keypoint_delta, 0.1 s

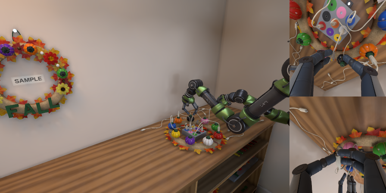R 524 498 1114, -53 81 25, 13 37 -92, 5, tips 0 -12 128, 12 9 129, -12 13 130. L 337 485 1050, 26 96 7, -87 21 44, 28, tips 0 22 145, 12 -21 146, -12 -25 147. Base. Camera 630, -1 31 95, 100 3 0

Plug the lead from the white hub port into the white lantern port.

R500499500501503495500498505t500507496i500496498m500489493 L495498501504499498497501502t500500500i500500500m500502499 B500500500
